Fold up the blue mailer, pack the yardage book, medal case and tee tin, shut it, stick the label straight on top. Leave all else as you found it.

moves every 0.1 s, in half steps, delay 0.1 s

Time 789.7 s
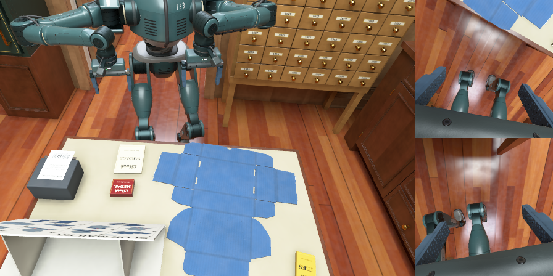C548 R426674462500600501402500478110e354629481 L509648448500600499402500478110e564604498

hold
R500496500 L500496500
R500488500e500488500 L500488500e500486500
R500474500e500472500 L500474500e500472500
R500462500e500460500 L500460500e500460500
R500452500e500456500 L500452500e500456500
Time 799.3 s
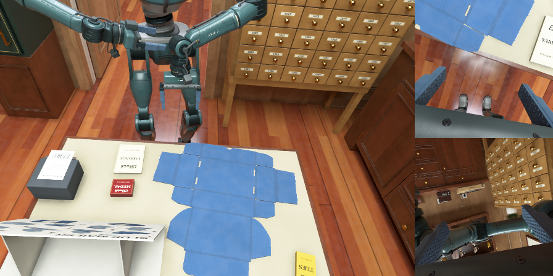C548 R473624472591525532468493595110e356585479 L492666434502597476400500491110e551591487

R480580385574586527500e505492497
R463598394580588532500e507494495
R449610414586588534500e509494492
R445612444589588534500e517492486
R451600475588588531500e521490481
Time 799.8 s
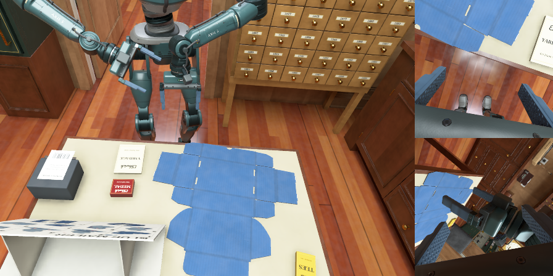C548 R466645444588545482545436562110e358583478 L492666434502597476400500491110e551591487

R457592506587584530500e526496478
R465572523578578525500e525502479
R475550534565570522500e528502479
R481536542554566519500e528496479
R484526544546562520500
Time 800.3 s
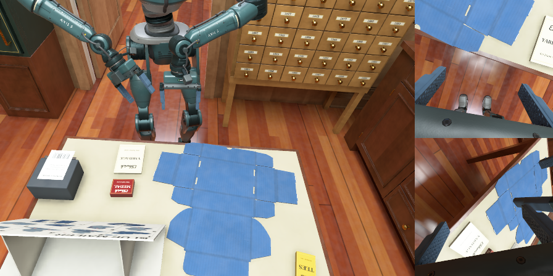C548 R456666445554580475572440466110e364582473 L492666434502597476400500491110e551591487

R484520544539558519500
R484516544534554518500
R483512543530550517500
R483508540524546518500
R484504539519542518500
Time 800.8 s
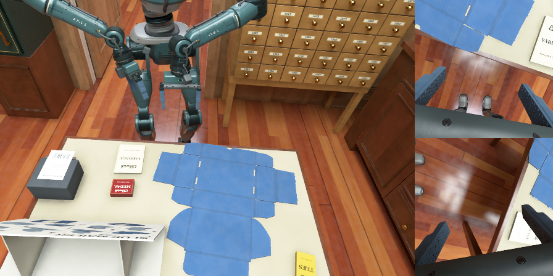C548 R452671457528594483549471418110e370583468 L492665434502597476400500491110e551591487

R484502536516536518500
R483500533513532516500
R484500529511530515500
R485498524508526512500
R489498520507520511500
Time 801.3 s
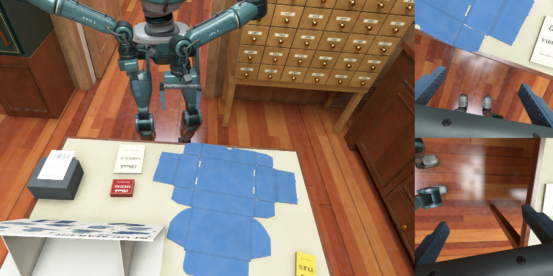C548 R447671466509599490522488403110e375583465 L492665434502597476400500491110e551591487

R490498515505514509500e508508496
R494498511502512507500e505506497
R495498506502508504500
hold
hold
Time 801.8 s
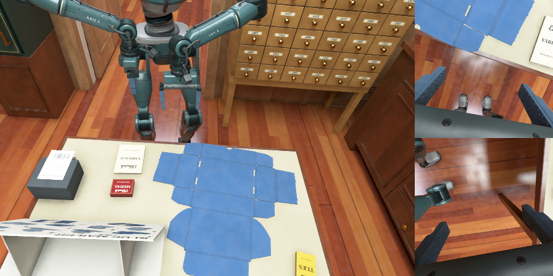C548 R445670469501600493509493401110e377583464 L492665434502597476400500491110e551591487

R500500500500500500495 L500500500500500500495
hold
R500500500500500500488 L500500500500500500489
hold
R500500500500500500484 L500500500500500500494
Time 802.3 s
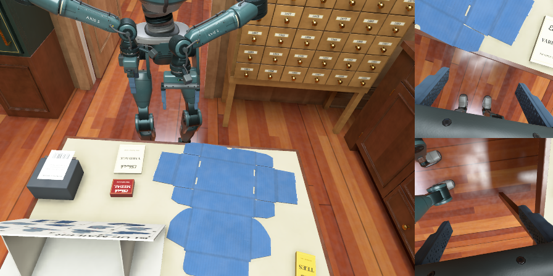C548 R445670470501600493509493401096e377583464 L492665434502597476400500491096e551591487

hold
R500500500499500502483
hold
hold
hold
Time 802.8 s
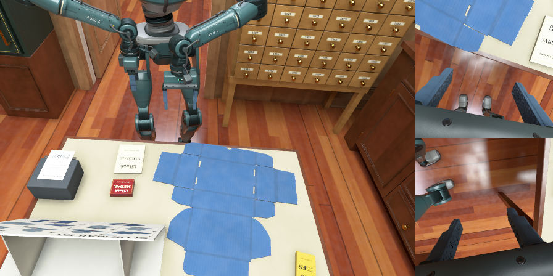C548 R445670470500600493509493401068e378583464 L492665434502597476400500491090e551591487

R500500500500500500489
hold
R500500500500500500493
hold
hold
